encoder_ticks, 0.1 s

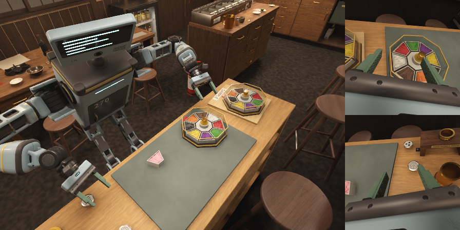R joints 142 79 -119 125 -126 40 49, 554 -335 168, 79 22 -58, 27 -96 -1, 68. L joints 141 95 -114 130 -120 37 34, 509 387 178, 82 -23 -52, -26 -97 1, 90. Torso joints 401. Base. Camera 990 -374 855, -52 51 -68, 72 69 -4
3668,2946,698,3467,609,2498,2607,68,3647,3128,756,3522,684,2472,2436,90,401,0,0,2048

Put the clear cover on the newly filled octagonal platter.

done
